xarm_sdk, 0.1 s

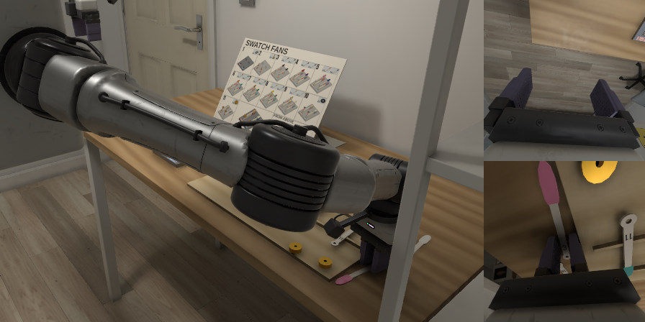R 457 -540 15, -1 0 -100, 13 99 0, 18. L 332 443 304, 0 0 -100, 0 -100 0, 94. Base. Camera -146 -890 538, 56 70 -44, 78 -63 0
right.set_servo_cartesian([456.6, -539.8, 15.0, -179.8, -0.3, 172.2])
right.set_gripper_position(161)
left.set_servo_cartesian([331.6, 443.1, 304.2, -180.0, 0.0, 0.0])
left.set_gripper_position(850)
base.move(0.0, 0.0, 0.0)

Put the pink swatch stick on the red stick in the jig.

right.set_servo_cartesian([456.6, -539.9, 11.7, -179.7, -0.2, 172.3])
right.set_gripper_position(0)
left.set_servo_cartesian([331.6, 443.0, 304.2, -180.0, 0.0, 0.0])
base.move(0.0, 0.2, 0.0)
